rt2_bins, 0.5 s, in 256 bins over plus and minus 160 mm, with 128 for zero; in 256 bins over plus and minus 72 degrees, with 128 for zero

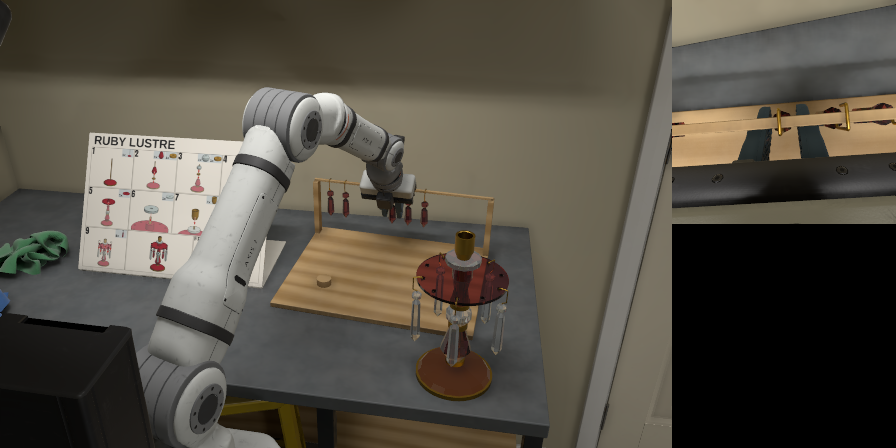R 787 -202 909, 50 -5 -86, -10 -100 0, 22. Camera -516 -348 1607, 85 18 -49, 20 -98 -2

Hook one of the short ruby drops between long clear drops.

0 128 128 134 128 128 128 254
